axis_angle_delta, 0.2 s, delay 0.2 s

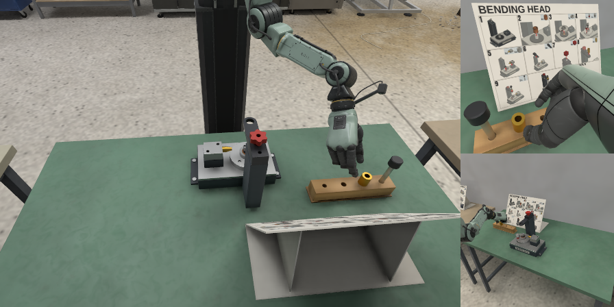R 741 267 109, 36 41 -84, 75 -66 0, 25, tips 19 25 149, 19 87 150, 8 53 90, -13 49 80. Base. Camera 1158 -185 677, -67 12 -73, 16 99 2

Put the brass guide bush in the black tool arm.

position: 0.2 0.3 -0.3; gripper: 2.5; thumb: 0.0 0.0 0.0; index: 0.0 0.0 0.0; middle: 0.0 0.0 0.0; ring: 0.0 0.0 0.0
base: 0.0 0.0 0.0
